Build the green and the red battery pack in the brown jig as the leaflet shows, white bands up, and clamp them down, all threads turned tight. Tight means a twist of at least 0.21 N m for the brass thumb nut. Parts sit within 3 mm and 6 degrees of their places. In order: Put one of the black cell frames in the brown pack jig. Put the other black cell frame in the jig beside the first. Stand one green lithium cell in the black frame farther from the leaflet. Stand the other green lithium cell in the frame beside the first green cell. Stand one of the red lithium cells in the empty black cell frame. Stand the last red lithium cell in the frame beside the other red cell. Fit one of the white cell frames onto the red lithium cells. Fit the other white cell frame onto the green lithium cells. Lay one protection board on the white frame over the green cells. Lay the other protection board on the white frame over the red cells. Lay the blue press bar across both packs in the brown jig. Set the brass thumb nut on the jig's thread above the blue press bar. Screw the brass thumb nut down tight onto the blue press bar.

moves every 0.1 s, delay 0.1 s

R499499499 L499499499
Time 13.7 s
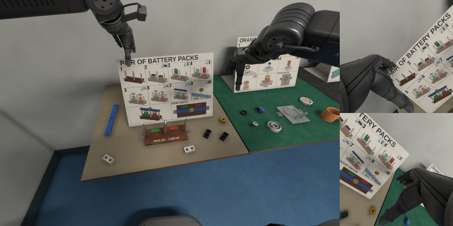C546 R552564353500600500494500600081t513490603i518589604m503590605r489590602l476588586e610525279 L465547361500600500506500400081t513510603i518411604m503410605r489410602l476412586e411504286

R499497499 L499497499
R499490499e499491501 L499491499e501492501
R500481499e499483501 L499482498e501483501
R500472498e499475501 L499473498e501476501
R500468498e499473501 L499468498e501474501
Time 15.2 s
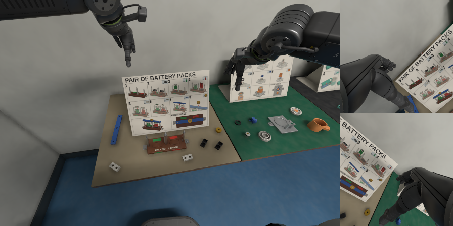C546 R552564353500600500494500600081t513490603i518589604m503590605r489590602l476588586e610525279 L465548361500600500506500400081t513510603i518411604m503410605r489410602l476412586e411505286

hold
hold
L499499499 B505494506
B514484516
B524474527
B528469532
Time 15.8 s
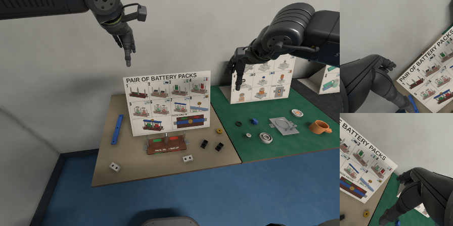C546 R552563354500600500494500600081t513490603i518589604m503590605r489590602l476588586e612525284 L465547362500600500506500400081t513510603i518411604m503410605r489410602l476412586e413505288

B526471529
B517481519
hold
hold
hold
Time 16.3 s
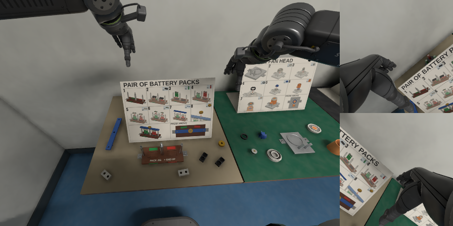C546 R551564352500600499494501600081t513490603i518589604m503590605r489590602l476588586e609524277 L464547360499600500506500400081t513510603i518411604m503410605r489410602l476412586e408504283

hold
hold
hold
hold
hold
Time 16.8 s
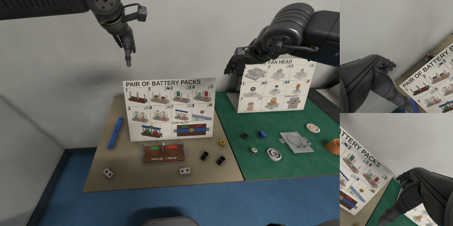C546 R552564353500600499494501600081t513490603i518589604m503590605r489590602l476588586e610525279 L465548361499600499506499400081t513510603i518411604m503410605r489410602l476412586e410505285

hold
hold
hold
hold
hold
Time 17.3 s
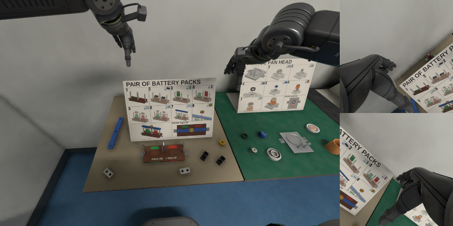C546 R552564353500600500494500600081t513490603i518589604m503590605r489590602l476588586e610525279 L465547361500600500506500400081t513510603i518411604m503410605r489410602l476412586e411505286

R497500497500500502500
R491502494498501506500
R482506490494501513500
R472509484490503522500
R462510478485504531500
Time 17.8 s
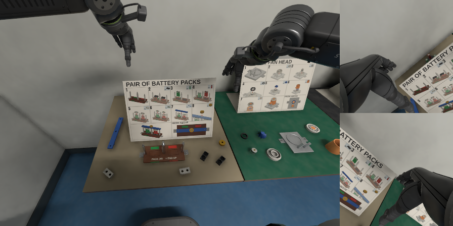C546 R549565352494600497495502600081t513490603i518589604m503590605r489590602l476588586e611526279 L465547361500600500506500400081t513510603i518411604m503410605r489410602l476412586e411505286

R454507472480507540500
R448500468474511547500
R445490465467515554500
R448477467460520559500
R455465472452524564500
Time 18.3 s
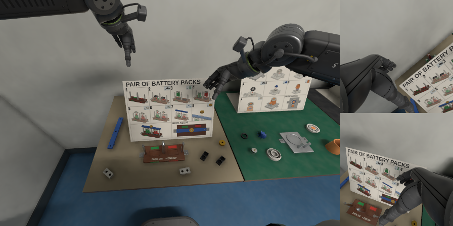C546 R526565338433568472497535593081t513490603i518589604m503590605r489590602l476588586e614535279 L465547361500600500506500400081t513510603i518411604m503410605r489410602l476412586e411505286

R468455482444528566500
R483450495436531567500
R502452510428534566500
R520462525422535565500
R536479535418536564500
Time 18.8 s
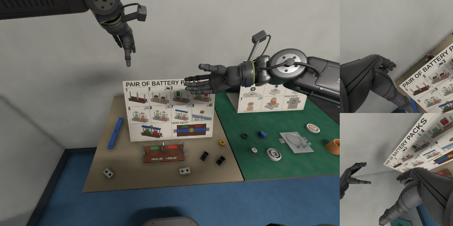C546 R514545335404473491472582550081t513490603i518589604m503590605r489590602l476588586e618543275 L465547361500600500506500400081t513510603i518411604m503410605r489410602l476412586e411505286

R548501539415536562500
R555526536413535560500
R557548526413535557500
R553566512414535552500
R547576495417534547500
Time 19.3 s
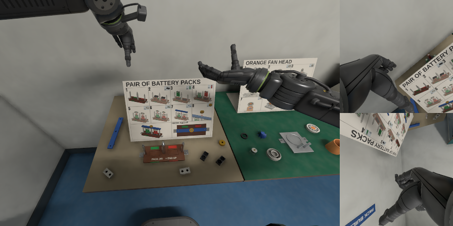C546 R538550354477472593408536488081t513490603i518589604m503590605r489590602l476588586e623553262 L465547361500600500506500400081t513510603i518411604m503410605r489410602l476412586e411505286

R538581478421533542500
R528578462426532537500
R519571450430531531500
R512560443436528525500
R506548441443525519500
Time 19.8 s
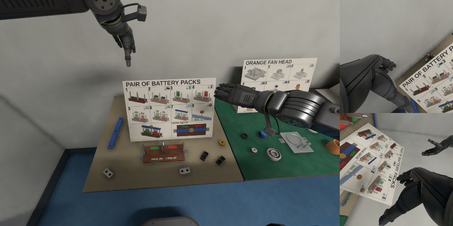C546 R554586341508572568406482530081t513490603i518589604m503590605r489590602l476588586e625552252 L465547362500600500506500400081t513510603i518411604m503410605r489410602l476412586e411505286

R503535444451521515500
R500525450459517511500e501493493 Le501501501
R499517459467513508500
R498511468476509505500
R498505480485506503500
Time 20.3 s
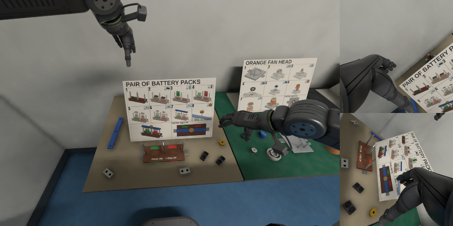C546 R555599320502599513421494561081t513490603i518589604m503590605r489590602l476588586e625550249 L465547362500600500506500400081t513510603i518411604m503410605r489410602l476412586e411505286

hold
R499500497
hold
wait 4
R499498498
hold
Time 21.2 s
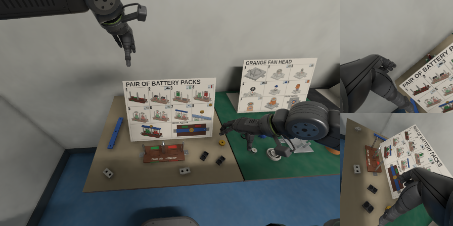C546 R555601314500600500424500565081t513490603i518589604m503590605r489590602l476588586e626549248 L465547362500600500506500400081t513510603i518411604m503410605r489410602l476412586e411505286

hold
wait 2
Rm500498500
Ri498500500m500483498r500489501l500497502
Ri496500500m500460486r500467495l501480506
Ri496500500m501453466r501449473l505453495
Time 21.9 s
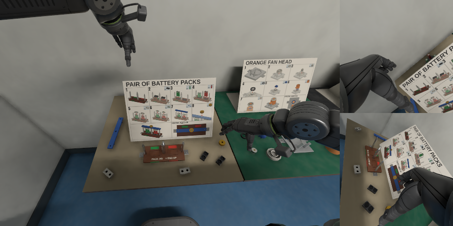C546 R554601314500600500424500565077t513490603i516589604m503569602r489575603l477581589e626549248 L465547362500600500506500400081t513510603i518411604m503410605r489410602l476412586e411505286

Ri497500500m502468462r502459457l506450470
Rm501488473r502480464l504469461
Rr501496483l501493471
hold
R499500499t500501500i500499500r500500496l500501496 Lt500499500i500501500m500501500r500501500l500501500
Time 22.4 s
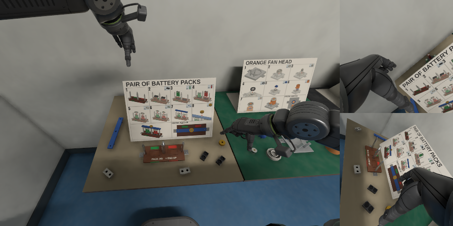C546 R555601314500600500424500565061t513489603i513589604m505537563r492534560l482532552e626549248 L465547362500600500506500400081t513510603i518411604m503410605r489410602l476412586e411505286

R498510499500501499500t500506501i500494501r500500496 L496500508500504500500t500494501i500506501m500507500r500507500l500505503
R498525499501503499500t500511501i500489501 L492500521500510500500t500488501i500511501m500512500r500512500l500508504
R498541499502506498500t500515501i500485501 L488500536500517500500t500485501i500514501m500512500r500512500
R498553500503508497500t500513500i500486500 L485501546501521500500t500488500i500512500m500512500r500512500l501508503
R498560500504509496500t500512500i500487500 L483501551501524500500t500489500i500511500m500512500r500512500l501508502
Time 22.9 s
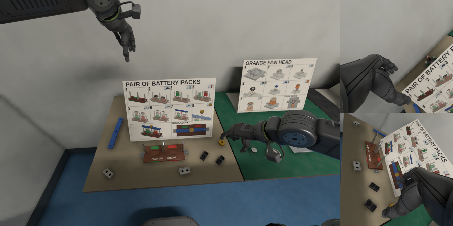C546 R554613315502600501428500570037t513505605i513572605m505537563r492534556l482533550e625552251 L462547372499600499490499401057t513495605i518427606m503425605r490425602l477421590e411511291

R498562499504509496500t500504500i500497500 L482500553501524499500i500502500m500502500r500506500l500508502
R498557499503507497500t501516498i501486498m501500498r500500498l500500499 L483500549501523499500t500499500i500500499m500501500l500506501
R498549498t500502500i500497500m501500500r500500499l501500500 L486501542501520500500t500498500i500503500m500504500r500503500l500505500
R499533498501502499500t500502500r500500501 L490501528502514500500t501485498i500510499m500506499r500503500
R499517498m500500501r500500501 L495501514t500501500i500501500m500501500r500501500l500499500
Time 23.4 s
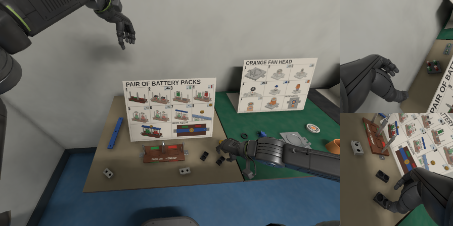C546 R554636315506600504435500576022t513515604i513562605m506537562r492534555l482533550e624562256 L456548391500600499460499409039t513485604i518435605m503433605r490433602l477432592e423523302

Lt500502500i500499500m500501500r500501500l499500500
Li500498500l500501500
hold
R500500499
hold
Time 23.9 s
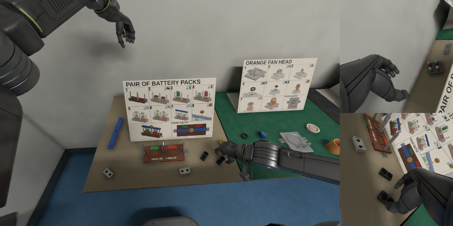C546 R554637315506600505435500576023t513515604i513563605m506537563r492534556l483533550e623563256 L456548393500600500458500409041t513487604i518434605m503434605r490434602l477432592e425523303

L499500498
hold
R499505499501501500500
R500513500
R500519500
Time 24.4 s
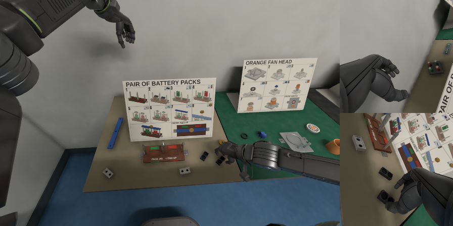C546 R554638315506600505436500576023t513515604i513563605m506537563r492534556l483533550e623563256 L456548393500600500458500409041t513487604i518434605m503434605r490434602l477432592e424523303

R500520500
R500515499
hold
L499499498
R499500499t500502500i500499500
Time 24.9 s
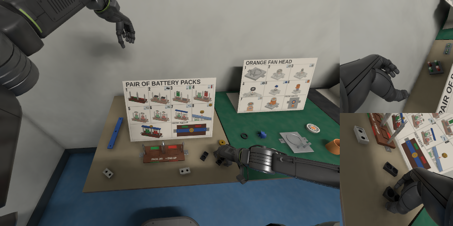C546 R554645315506600505436500577023t513515604i513563605m506537563r492534556l483533550e622567257 L456548393500600500458500409041t513487604i518434605m503434605r490434602l477432592e424523303

Rt500507500i500494500
Rt500512500i500489500
Rt500504499i500496499m500500499
Rt500499500i500499500
Rt500501500i500497500
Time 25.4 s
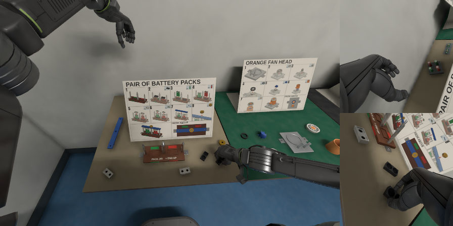C546 R554645315506600505436500577012t513522604i513557605m506537562r492534556l483533550e622567258 L456548393500600500458500409041t513487604i518434605m503434605r490434602l477432592e424523303

Rt500507499i501492499m500500499r500500499l500500499
Rt501513497i502487497m500500497r500500497l500500498
R499499499500501500500t501513496i502488496 L499500498
R496489500500502500500t501513496i501487496m500500497r500500497l500500498 L496507489500502500500e484498494
R490474502500503500500i501487496m500500497l501500498 L492517476500504500500
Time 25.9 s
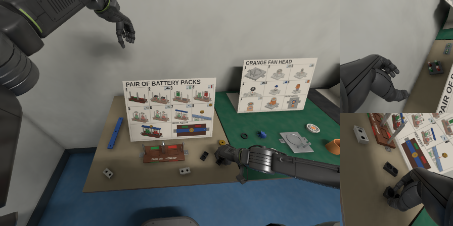C546 R554645315506600505436500577009t513524604i514554605m506537559r492534553l482533548e622567258 L456548393500600500458500409041t513487604i518434605m503434605r490434602l477432592e424523303

R477463508500507499500r500500498 L486528461500506500500
R461459515500512499500m500500497r500500498l500500498e488517529 L482536450500508499500
R450460519500516500500 L481541445499509499500
R446461522501517500500m500500498r500500498l500500498 L481542444499509499500
R448464521501517500500m500500498r500501498 L483540447499509499500e454516468
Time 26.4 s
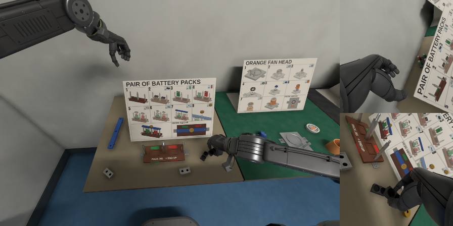C546 R539628322507600504450500587009t513524604i513554605m506537555r492533550l482533545e617574270 L450563374500600501448501415041t513487604i518434605m503434605r490434602l477432592e398526291

R453467519500515500500e459521557 L485536451499508499500e461515470
R456469516500514500500e460490563 L487533455499508500500e469515472
R458472512500513500500e460453569 L488530458499507500500e473516474
R461474510501512500500m500501499r500501499l500501499e457427568 L488529461499507500500e476517476
R463475508500513499500e450416559 L488529461498506500500e478516475
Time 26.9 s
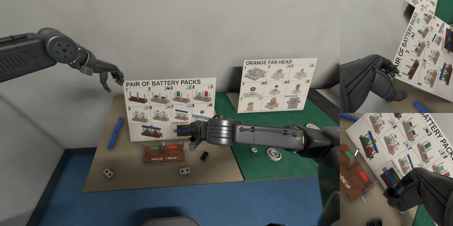C546 R520616328507600502469500595009t513524604i513554605m506537553r492534548l482533544e600568296 L444577355500600501439501421041t513487604i518434605m503434605r490434602l477432592e383533278

R457475500500515499500e432408553 L486533457499507500500e477518470
R450479492500518499500e411406543 L485536451499508500500
R455501488501517499500r499501499l500501499e410430531 L483540446499509500500
R467527489501513499500e420462519 L482542444499509499500
R482551493500508500500e438492513 L483543444499509500500
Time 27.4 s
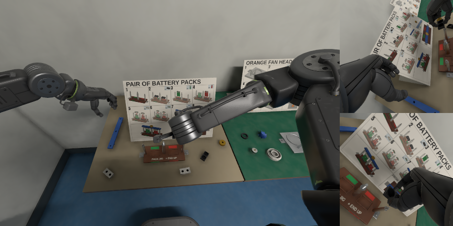C546 R502613326509600501491500600009t513524604i513554605m506538552r491536547l482535543e568536314 L437593335500600500430500428041t513487604i518434605m503434605r490434602l477432592e374542262

R494562497e455516510 L485542445499509500500
R500560499e475533508 L487538450499509500500
R502552499e490539506 L488532457499508500500
R501534498e495531503 L492520471
R501517498e498518501 L496510485
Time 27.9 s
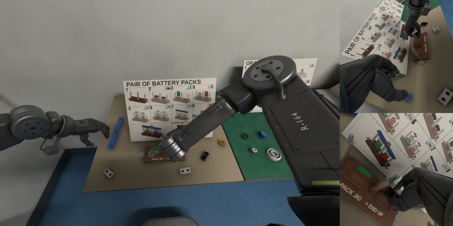C546 R500636326509600500495500600009t513524604i513554605m506538552r491536547l482535543e556546317 L431608316500600500422500437041t513487604i518434605m503434605r490434602l477432592e368550244

hold
L501500499
hold
hold
hold
hold
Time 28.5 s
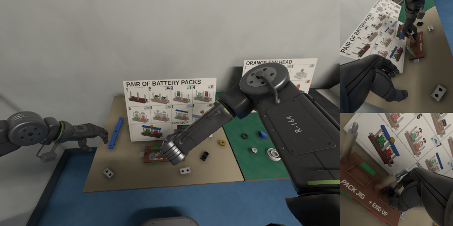C546 R500638326508600500494500600009t513524604i513554605m506538552r491536547l482535543e556548317 L431609315500600499422500437041t513487604i518434605m503434605r490434602l477432592e368551243

R502500499 L502499498
hold
hold
L501499499
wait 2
R501500499501499500500
R502502499
R503505498502498500500
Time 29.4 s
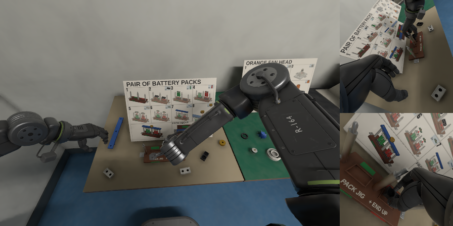C546 R500638326508600501494500600009t513524604i513554605m506538552r491536547l482535543e556548317 L431609315500600499422500437041t513487604i518434605m503434605r490434602l477432592e368551243

R503506498502498500500
R502507498
R501507499
R501506499 L501499499
R501504499
